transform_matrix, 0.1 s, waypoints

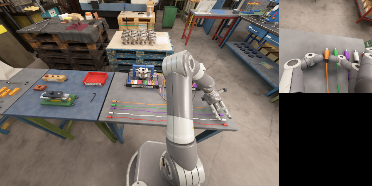R 505 -385 10, -10 -65 -76, -98 -5 17, 14, tips 0 -18 158, 30 122 159, 0 19 160, -30 125 157. Base. Camera 15 167 676, 63 9 -77, 14 -99 0
matrix: 0.149 -0.984 -0.096 0.505 -0.760 -0.052 -0.648 -0.385 0.633 0.169 -0.756 0.010; gripper: 0.014; thumb: 0.000 -0.018 0.158; index: 0.030 0.122 0.159; middle: 0.000 0.019 0.160; ring: -0.030 0.125 0.157
base: 0.000 0.000 0.000

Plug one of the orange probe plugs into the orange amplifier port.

matrix: 0.145 -0.985 -0.097 0.504 -0.766 -0.050 -0.641 -0.385 0.627 0.167 -0.761 0.008; gripper: 0.009; thumb: 0.000 -0.013 0.158; index: 0.030 0.125 0.156; ring: -0.030 0.124 0.157
